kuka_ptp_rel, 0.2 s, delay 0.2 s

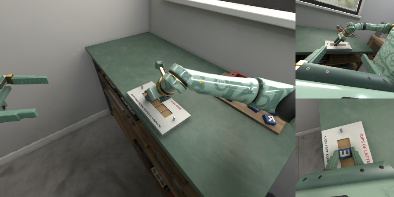R joints 86 28 -86 102 -148 74 25, 573 -20 38, 49 34 -80, 57 -82 0, 39. L joints 0 59 28 122 -71 79 -75, 399 275 214, 29 -93 -21, -95 -30 -2, 110. Torso joints 277. Base. Camera 172 0 433, 69 0 -72, -1 -100 0

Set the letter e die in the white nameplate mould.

R: GRIP(54.1)
